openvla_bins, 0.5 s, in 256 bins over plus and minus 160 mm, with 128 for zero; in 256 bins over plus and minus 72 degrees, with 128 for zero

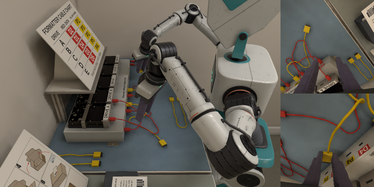R 1 -141 1264, -16 51 84, -90 27 -34, 23. L 10 71 762, -20 70 69, -53 52 -68, 44. Base. Camera 722, -1 -80 -60

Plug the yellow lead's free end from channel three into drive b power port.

99 170 44 127 87 98 0 128 128 128 128 128 128 87 128 128 128
